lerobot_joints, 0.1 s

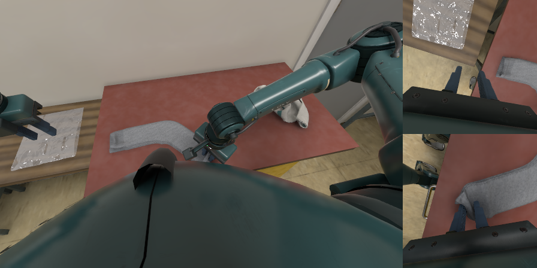R joints 87 35 -114 129 -118 68 -26, 321 -86 209, 14 10 -98, 78 60 17, 19. L joints 91 76 -92 116 82 -82 47, 422 350 324, 17 3 -98, 10 -99 -1, 35. Torso joints 364. Base. Camera 98 -15 674, 55 -12 -83, -21 -98 0
{"right_j1.pos": 86.8, "right_j2.pos": 34.8, "right_j3.pos": -113.6, "right_j4.pos": 129.4, "right_j5.pos": -118.3, "right_j6.pos": 68.0, "right_j7.pos": -25.9, "right_grip.pos": 17, "left_j1.pos": 90.8, "left_j2.pos": 75.7, "left_j3.pos": -91.9, "left_j4.pos": 116.2, "left_j5.pos": 82.1, "left_j6.pos": -82.4, "left_j7.pos": 46.8, "left_grip.pos": 32, "t1.pos": 364.4, "forward.pos": 0.0, "left.pos": 0.0, "turn_left.pos": 0.0}

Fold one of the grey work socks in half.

{"right_j1.pos": 85.5, "right_j2.pos": 34.9, "right_j3.pos": -113.9, "right_j4.pos": 128.9, "right_j5.pos": -122.8, "right_j6.pos": 66.3, "right_j7.pos": -24.7, "right_grip.pos": 13, "left_j1.pos": 90.8, "left_j2.pos": 75.6, "left_j3.pos": -91.8, "left_j4.pos": 116.0, "left_j5.pos": 82.2, "left_j6.pos": -82.5, "left_j7.pos": 46.6, "left_grip.pos": 32, "t1.pos": 363.7, "forward.pos": -0.1, "left.pos": 0.0, "turn_left.pos": 0.0}
